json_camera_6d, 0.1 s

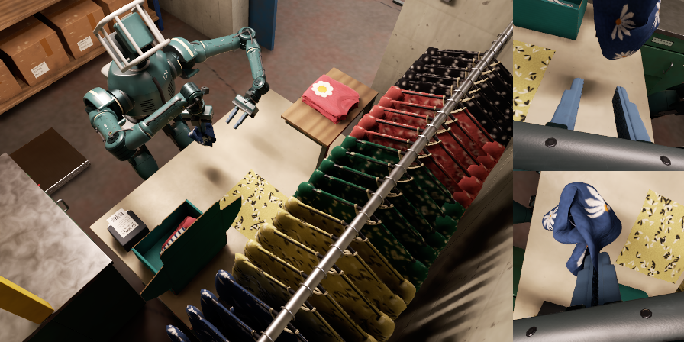R -213 -167 1475, 5 47 88, 99 8 -10, 3. L -107 -208 1656, -61 79 0, -75 -57 33, 35. Base. Camera 1501, 3 -54 -84
{"right": {"position": [-0.213, -0.167, 1.475], "rotation": [0.119, -0.878, 0.464, 0.992, 0.083, -0.097], "gripper": 0.003}, "left": {"position": [-0.107, -0.208, 1.656], "rotation": [-0.264, -0.204, -0.943, -0.749, -0.573, 0.333], "gripper": 0.035}, "base": [0.000, 0.000, 0.000]}

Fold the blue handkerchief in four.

{"right": {"position": [-0.211, -0.165, 1.479], "rotation": [-0.018, -0.877, 0.480, 0.999, -0.036, -0.030], "gripper": 0.005}, "left": {"position": [-0.105, -0.211, 1.646], "rotation": [-0.250, -0.221, -0.943, -0.749, -0.573, 0.333], "gripper": 0.035}, "base": [0.000, 0.000, 0.000]}
